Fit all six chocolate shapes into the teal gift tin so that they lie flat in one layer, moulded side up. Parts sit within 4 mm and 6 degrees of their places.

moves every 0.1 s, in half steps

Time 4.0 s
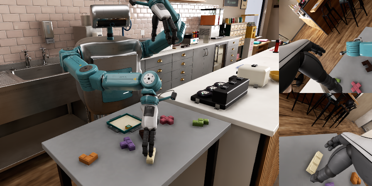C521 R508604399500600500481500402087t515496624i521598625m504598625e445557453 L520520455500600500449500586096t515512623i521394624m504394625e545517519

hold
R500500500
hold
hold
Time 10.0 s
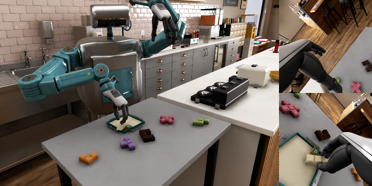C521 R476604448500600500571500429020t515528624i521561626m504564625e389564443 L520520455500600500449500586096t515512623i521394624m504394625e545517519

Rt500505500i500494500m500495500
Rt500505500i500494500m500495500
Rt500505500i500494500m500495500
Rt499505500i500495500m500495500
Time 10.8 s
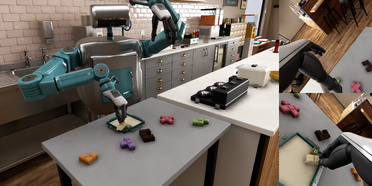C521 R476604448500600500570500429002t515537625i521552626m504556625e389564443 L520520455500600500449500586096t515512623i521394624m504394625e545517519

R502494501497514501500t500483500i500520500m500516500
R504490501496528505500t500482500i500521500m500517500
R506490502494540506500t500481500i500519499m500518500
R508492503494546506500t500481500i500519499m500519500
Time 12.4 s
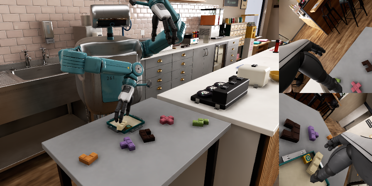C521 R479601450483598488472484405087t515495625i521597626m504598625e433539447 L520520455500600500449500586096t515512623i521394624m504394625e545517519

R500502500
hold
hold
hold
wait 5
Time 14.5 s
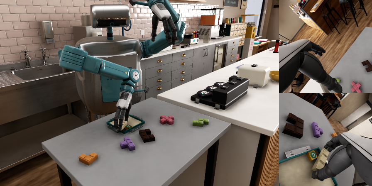C521 R478609449488599488473485405074t515503625i521592626m504592625e433536447 L520520455500600500449500586096t515512623i521394624m504394625e545517519

Rt500503500i500497500m500495500
Rt500503500i500497500m500495500
Rt500499500i500497500m500501500
Ri500497500m500501500
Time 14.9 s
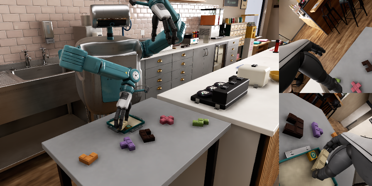C521 R478609449488599488473485405069t515504625i521588626m504588626e433536447 L520520455500600500449500586096t515512623i521394624m504394625e545517519

Ri500497500
Rt500504500i500500499m500498500
Rt500509500i500498500m500496500
Rt500512500i500496500m500495499
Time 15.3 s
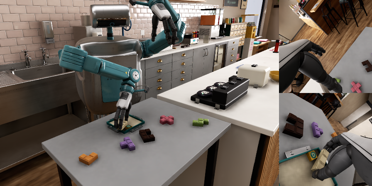C521 R478609449488599488473485405068t515505625i521588625m504588626e433536447 L520520455500600500449500586096t515512623i521394624m504394625e545517519

Ri500494500
Rt500511500i500493500m500494499
hold
Rm500495500
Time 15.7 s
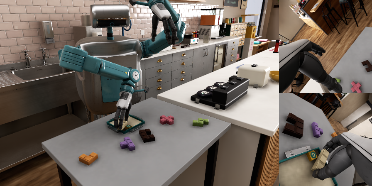C521 R478609449488599488473485405066t515506625i521587625m504587625e433536447 L520520455500600500449500586096t515512623i521394624m504394625e545517519

hold
R500498500
R500494500
R500488500
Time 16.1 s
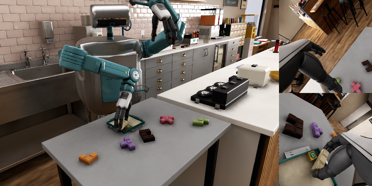C521 R478608449488598488473485405066t515506625i521587625m504587625e433536447 L520520455500600500449500586096t515512623i521394624m504394625e545517519

R500480500
R500476500
R500476500e497476503
R500482500500494500500e498470506
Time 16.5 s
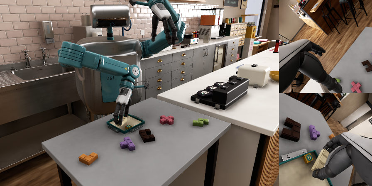C521 R478604449488599488474485405066t515506625i521587625m504587625e432532447 L520520455500600500449500586096t515512623i521394624m504394625e545517519

R500490500502486501500e496468507
R498496499506476500500
R496498499509462499500
R494502498511450499500
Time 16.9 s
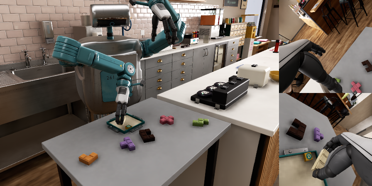C521 R478603449490599490495489401066t515506625i521587625m504587625e428527447 L520520455500600500449500586096t515512623i521394624m504394625e545517519

R497500497511446499500
R496498499511444497500
R496498499511444497500
R494500498509444497500
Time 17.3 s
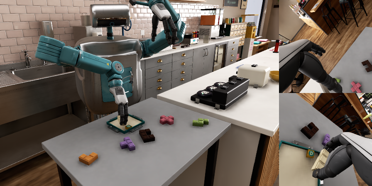C521 R477603448495600495535497406066t515506625i521587625m504587625e413526444 L520520455500600500449500586096t515512623i521394624m504394625e545517519

R495502496508444496500
R496504499508446494500
R496504499508452494500
R496504499505464497500
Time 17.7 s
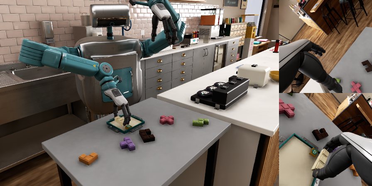C521 R476604448499600499566500425066t515506625i521587625m504587625e397529443 L520520455500600500449500586096t515512623i521394624m504394625e545517519

R498502499503480499500
R500500500501490498500
hold
Rt501511500
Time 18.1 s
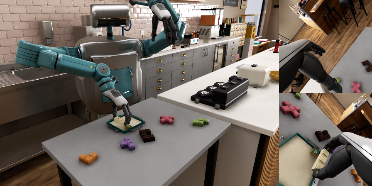C521 R476604448500600499572500430066t515506625i521587625m504587625e393530443 L520520455500600500449500586096t515512623i521394624m504394625e545517519

hold
hold
R499504497
R499510496
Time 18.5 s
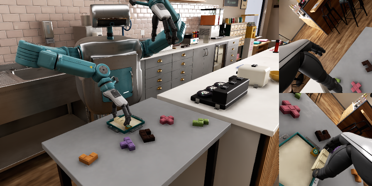C521 R476604448500600500572500430066t516506625i521587625m504587625e393530443 L520520455500600500449500586096t515512623i521394624m504394625e545517519

R499512497
R500512500
R500512500
R500512500
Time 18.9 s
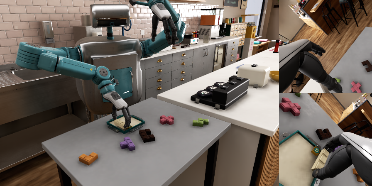C521 R476607448500600500571500430066t516506625i521587625m504587625e394532443 L520520455500600500449500586096t515512623i521394624m504394625e545517519

R500512500
R500514500
R500512500
R501508498
